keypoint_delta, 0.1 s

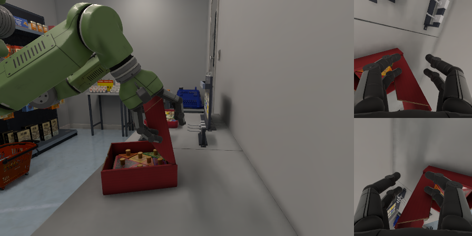R -23 126 453, 50 81 30, -80 56 -21, 51, tips 18 -34 147, 18 34 147, -18 33 146, -18 -34 147. L -85 126 746, 57 82 -7, 82 -56 13, 52, tips 18 34 147, 18 -34 147, -18 -34 147, -18 33 147. Base. Camera 1083, 0 23 97, 100 -1 0

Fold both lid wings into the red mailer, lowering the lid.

R500500501502499501494502500t500500500i500500500m500501500r500500500 L501500498503499501495503500t500500500i500500500m500499500r500500500 B500500500
